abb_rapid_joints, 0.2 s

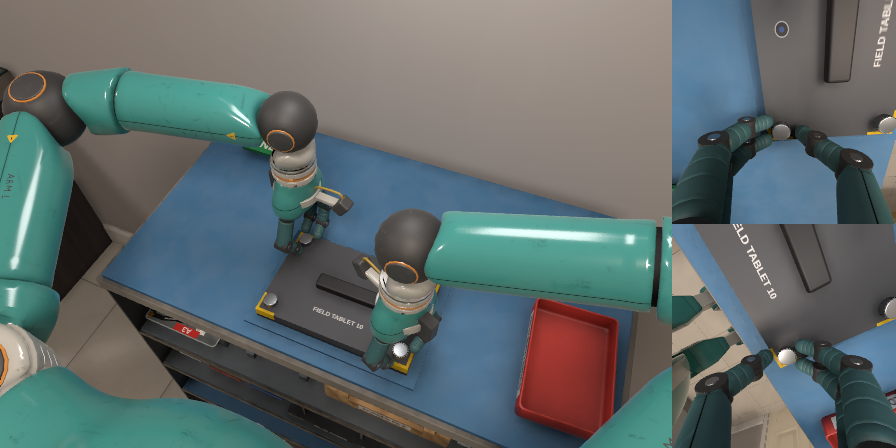R joints 145 65 -99 133 110 -71 116, 353 -99 52, 0 -1 -100, 91 -41 0, 24, tips 0 -21 146, 12 20 146, -12 20 146. L joints 124 60 -79 110 -78 88 -110, 470 96 53, 1 0 -100, -99 13 -1, 24, tips 0 21 146, 12 -20 147, -12 -20 146. Torso joints 357. Base. Camera 64 -163 700, 55 27 -79, 41 -91 -4
T_ROB_R: MoveAbsJ [144.7,64.6,-99.2,133.3,110.3,-71.0,115.9], vmax, fine, tool0;
T_ROB_R: g_MoveTo 23.8;
T_ROB_R: Set_thumb [0.0,-20.6,145.6];
T_ROB_R: Set_index [11.5,20.5,146.3];
T_ROB_R: Set_middle [-11.5,20.2,146.3];
T_ROB_L: MoveAbsJ [123.6,60.1,-79.0,109.9,-77.6,87.7,-110.3], vmax, fine, tool0;
T_ROB_L: g_MoveTo 23.9;
T_ROB_L: Set_thumb [0.0,21.1,145.8];
T_ROB_L: Set_index [11.5,-19.8,147.1];
T_ROB_L: Set_middle [-11.5,-20.1,146.4];
Set_torso [357.1];
Set_base [0.0,0.0,0.0];

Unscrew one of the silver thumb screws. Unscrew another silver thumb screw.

T_ROB_R: MoveAbsJ [147.7,64.2,-102.6,132.9,111.6,-68.9,143.2], vmax, fine, tool0;
T_ROB_R: g_MoveTo 15.0;
T_ROB_R: Set_thumb [0.0,-16.1,145.5];
T_ROB_R: Set_index [11.5,17.0,146.3];
T_ROB_R: Set_middle [-11.5,16.8,146.3];
T_ROB_L: MoveAbsJ [122.4,60.2,-77.3,110.0,-78.3,88.5,-138.9], vmax, fine, tool0;
T_ROB_L: g_MoveTo 13.1;
T_ROB_L: Set_thumb [0.0,15.7,144.8];
T_ROB_L: Set_index [11.5,-14.4,146.1];
T_ROB_L: Set_middle [-11.5,-16.1,146.4];
Set_base [0.1,0.1,0.0];
